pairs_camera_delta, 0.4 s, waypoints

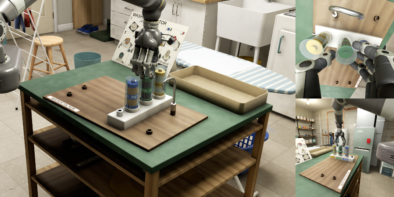R 0 -111 1600, -6 92 38, -50 30 -81, 52, tips 0 -35 175, 30 27 177, 0 41 179, -30 27 177. Base. Camera 754, 5 -91 -41

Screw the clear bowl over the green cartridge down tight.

position x=+1 y=+2 z=-3 rotation rx=-2.6 ry=+49.7 rz=+22.4 grip=-15 thumb thumb_x=+0 thumb_y=+18 thumb_z=-5 index index_x=+0 index_y=-3 index_z=+0 middle middle_x=+0 middle_y=-19 middle_z=-4 ring ring_x=+0 ring_y=-2 ring_z=-1
